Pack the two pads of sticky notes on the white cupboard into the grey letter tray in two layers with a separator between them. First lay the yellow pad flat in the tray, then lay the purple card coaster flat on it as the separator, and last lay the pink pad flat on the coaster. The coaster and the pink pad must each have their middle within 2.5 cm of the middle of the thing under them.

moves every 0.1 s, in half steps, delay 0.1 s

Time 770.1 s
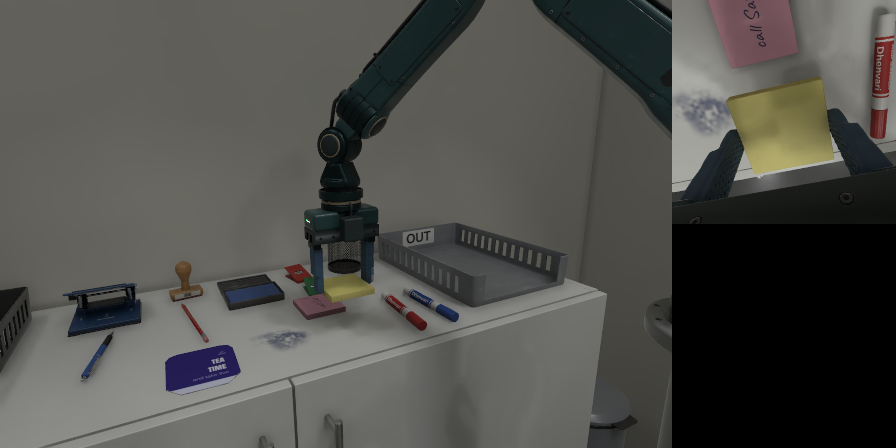C512 R503558411500600500591500542069

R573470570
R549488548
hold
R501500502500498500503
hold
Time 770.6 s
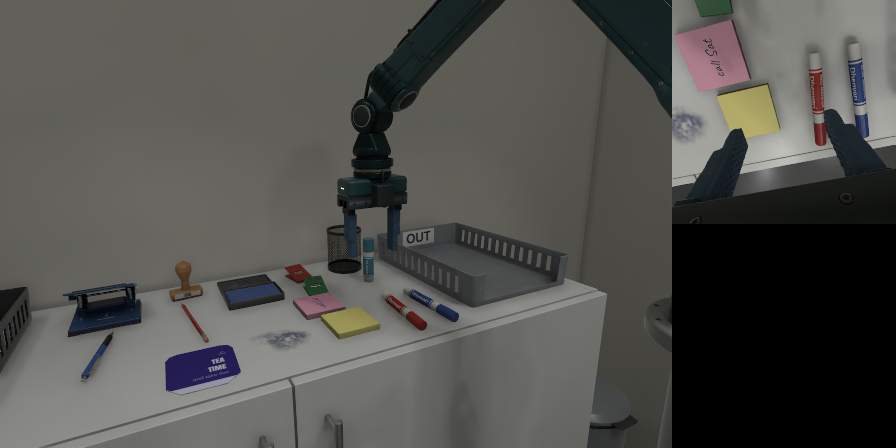C512 R514552422500600500591500542069

R500500500500500500500
R496502495500500500521
R489506488
R474516475500500500500
R457534460
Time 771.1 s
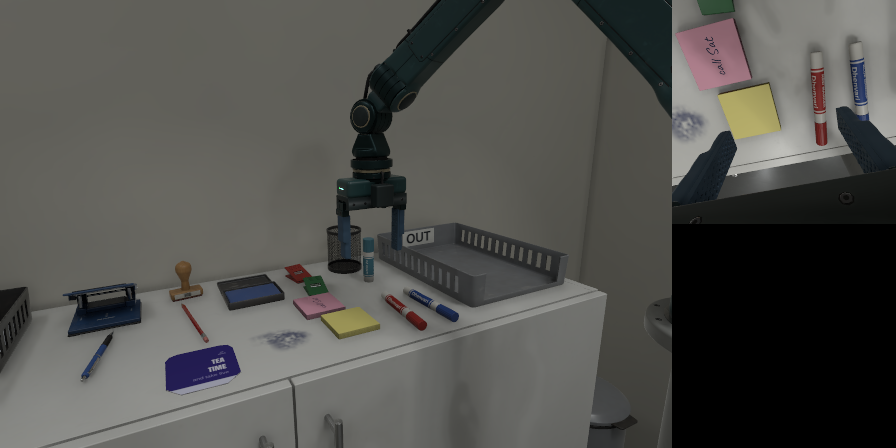C512 R513553421500600500590500543090

R448556451500502500500
R456578458
R472582473
R488566487
R496540495
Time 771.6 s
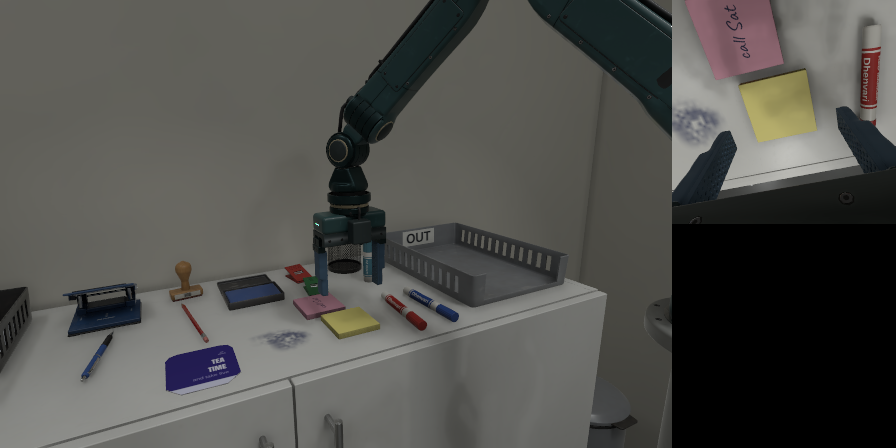C512 R503568412500600500591500542090

R499518498
hold
hold
hold
R500508500
R500518500
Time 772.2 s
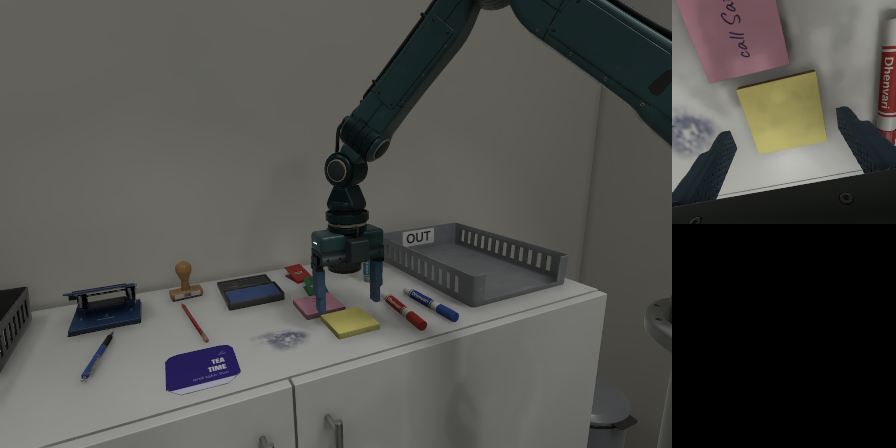C512 R503572412500600500591500542090

R500530500
R500534500
R500532500
R500522500
R500512500
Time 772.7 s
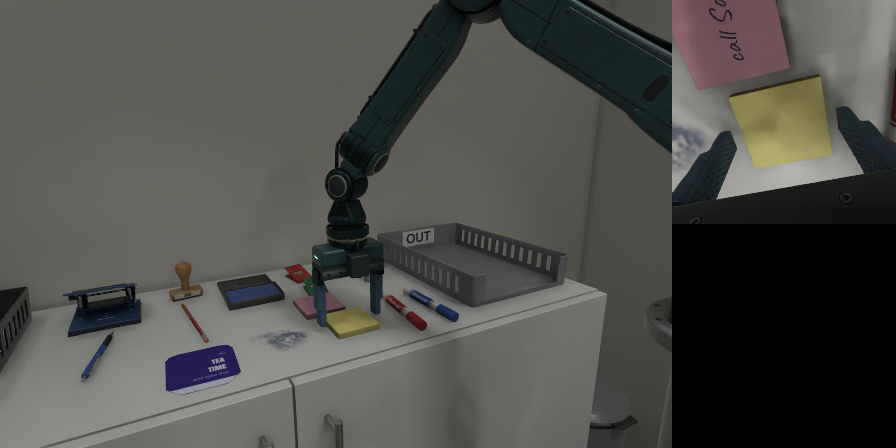C512 R503579412500600500591500542090

hold
hold
hold
R500498500500500500481
hold
hold
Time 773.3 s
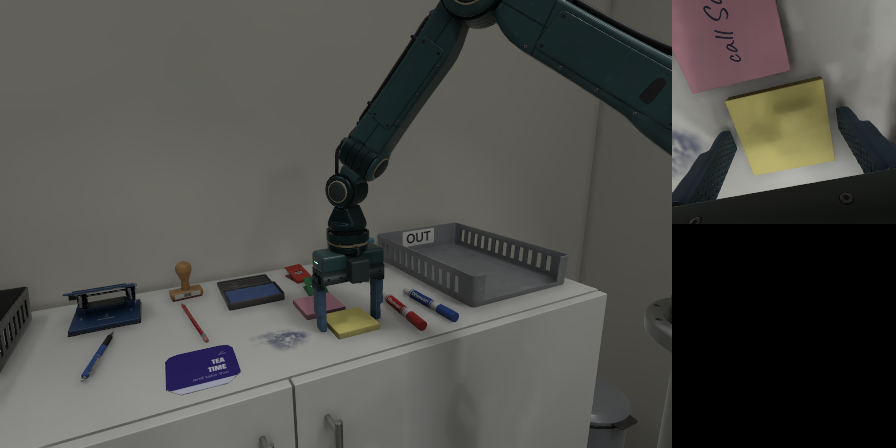C512 R503580412500600500591500542090

hold
hold
hold
hold
R500500500500500500494
hold
